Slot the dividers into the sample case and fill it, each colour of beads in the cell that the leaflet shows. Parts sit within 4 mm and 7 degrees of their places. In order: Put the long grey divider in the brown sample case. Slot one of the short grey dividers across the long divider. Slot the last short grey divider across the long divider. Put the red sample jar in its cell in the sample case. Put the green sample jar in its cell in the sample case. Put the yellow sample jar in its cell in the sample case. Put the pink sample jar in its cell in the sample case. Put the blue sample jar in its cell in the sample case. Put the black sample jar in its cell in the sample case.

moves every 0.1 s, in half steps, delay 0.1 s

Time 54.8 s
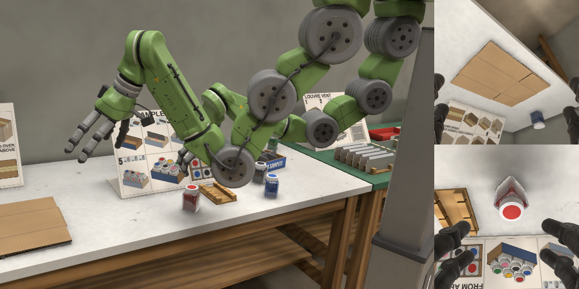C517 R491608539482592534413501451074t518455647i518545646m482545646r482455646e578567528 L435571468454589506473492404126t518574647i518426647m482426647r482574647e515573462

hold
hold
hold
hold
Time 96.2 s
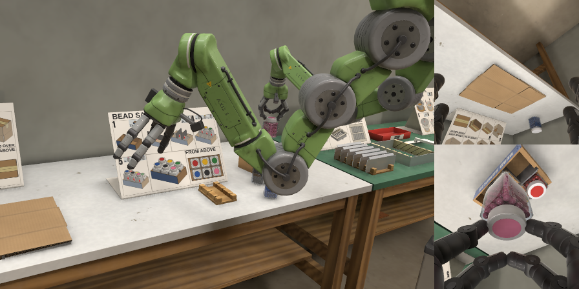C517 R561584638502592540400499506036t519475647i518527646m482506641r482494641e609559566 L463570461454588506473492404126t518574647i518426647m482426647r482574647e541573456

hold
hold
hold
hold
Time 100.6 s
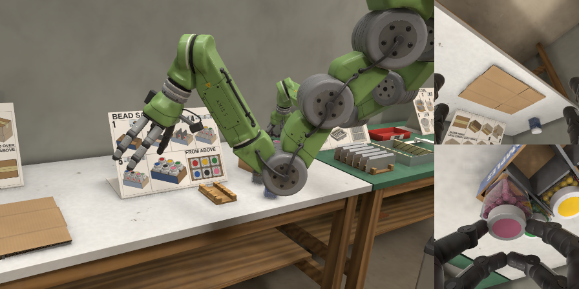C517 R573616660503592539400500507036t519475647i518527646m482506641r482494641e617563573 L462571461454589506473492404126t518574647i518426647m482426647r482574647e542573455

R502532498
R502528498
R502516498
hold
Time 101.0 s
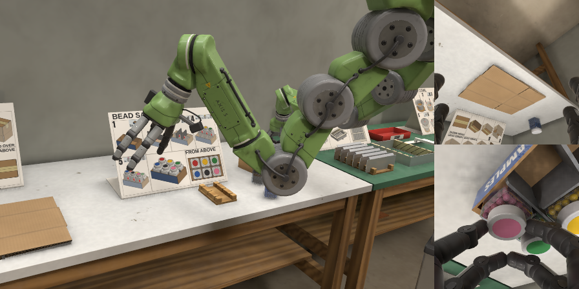C517 R573623660503592540400500507036t519475647i518527646m482506641r482494641e617564572 L462571461454589506473492404126t518574647i518426647m482426647r482574647e542573455

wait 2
Rt500514496i500480494m500497499r500503499
Rt500505499i500493499m500499500r500501500
Rt500499500i500501500m500501500r500499500
Rt500499500i500501500m500501500r500499500
Rt500498500i500501500m500502500r500498500
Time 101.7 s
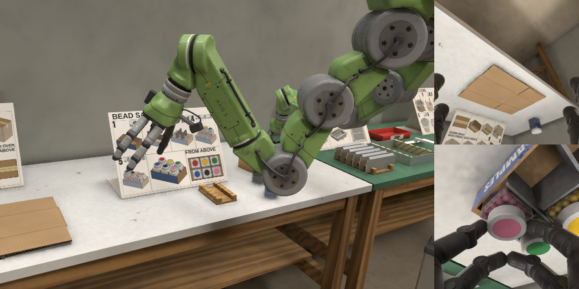C517 R573623660502592540400500507039t519473647i518528647m482507641r482492641e617564572 L462571461454589506473492404126t518574647i518426647m482426647r482574647e542573455

R502498498t500498500i500502500m500503500r500498500
R502486500t500494500i500505500m500509502r500491502
R502472498t500490500i500511500m500522504r500479504
R501456488500496500500t500486500i500515500m500528505r500472505
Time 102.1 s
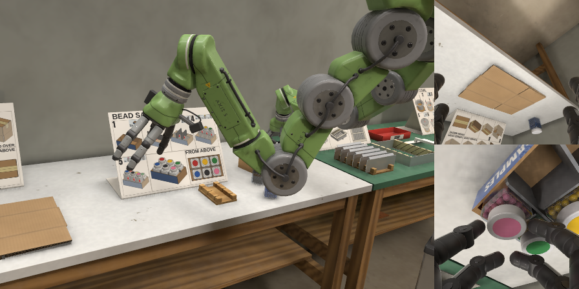C517 R573622660502592539400500507047t519469647i518532647m482513642r482487642e617564572 L462571461454589506473492404126t518574647i518426647m482426647r482574647e542573455

R499448474500492500500t500486500i500515500m500527503r500473503
R496456456500488500500t500492499i500509499m500518501r500482501
R495470440500484500500i500503499m500510500r500490500
R493482424500480500500i500499500
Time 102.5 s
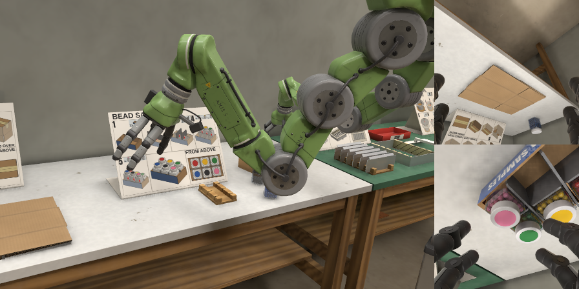C517 R572613653500592540400500500077t519454647i518547646m482542646r482458646e618566569 L462571461454589506473492404126t518574647i518426647m482426647r482574647e542573455

R490486411500476500500
R490490402498474498500
R488492395498472498500m500501500r500499500
R487494391498472500500
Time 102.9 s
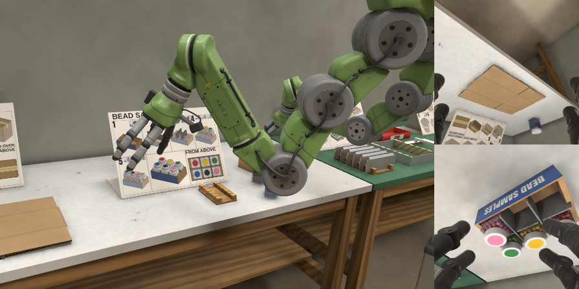C517 R570610635493592539401500483075t519454646i518546647m482545646r482455646e623573557 L462571461454589506473492404126t518574647i518426647m482426647r482574647e542573455

R489496391498470500500
R488496393498470500500
R488496393498470500500
R486496393498470500500
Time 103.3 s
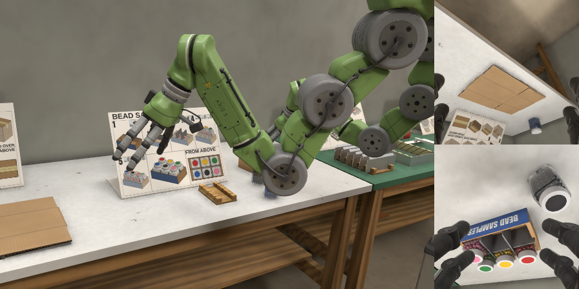C517 R567609613485592537407500463075t519454646i518546647m482545646r482455646e630577544 L462571461454589506473492404126t518574647i518426647m482426647r482574647e542573455

R486496393498470500500
R488496393498470500500
R488496395498472500500
R490496405498474500500
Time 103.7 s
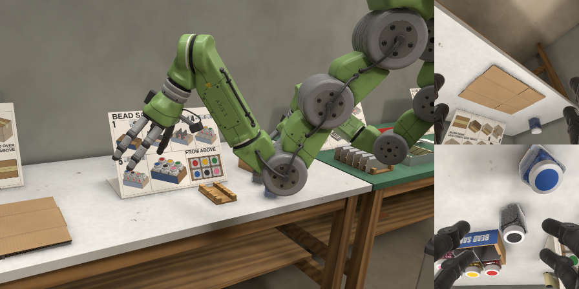C517 R564608591478592533417500445075t519454646i518546647m482545646r482455646e638579535 L462571461454589506473492404126t518574647i518426647m482426647r482574647e542573455

R491496420498478500500
R495498440498482500500
R496498462498488500500
R501500482
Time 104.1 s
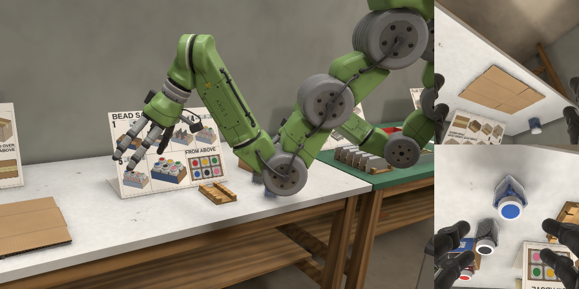C517 R561608576474592529426500433075t519454646i518546647m482545646r482455646e643580530 L462571461454589506473492404126t518574647i518426647m482426647r482574647e542573455

hold
hold
R502498500
R500500500t500503500i500497500m500497500r500503500
R498506504t500506500i500492500m500495500r500505500
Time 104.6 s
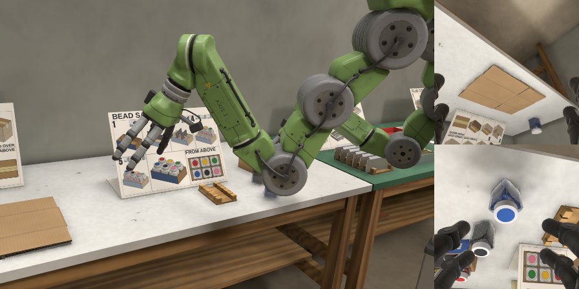C517 R561608574474592528426500432075t519454646i518545647m482545646r482455646e643580530 L462571461454589506473492404126t518574647i518426647m482426647r482574647e542573455

R492514512502498500500i500495500m500495500r500505500
R485526521t500505500i500495500m500495500r500505500
R481536527500498502500t500505500i500495500m500495500r500505500
R481538525500498502500t500501500i500499500m500499500r500501500
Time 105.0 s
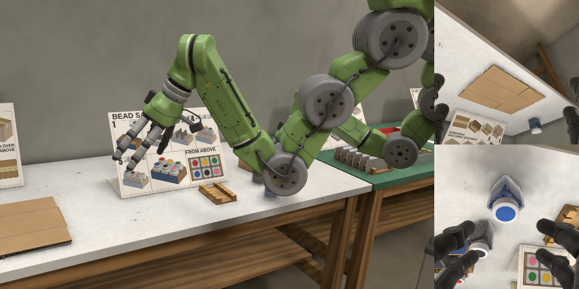C517 R558612577474592528427501432062t519461646i518539647m482540646r482461646e642580531 L462571461454589506473492404126t518574647i518426647m482426647r482574647e542573455

R485536519500498502500t500505500i500492499m500492499r500508499
R494536512t500502500i500498500m500498500r500502500
R498536506t500505500i500493499m500493499r500507499
R502532502t500500501i500502501m500501501r500499501
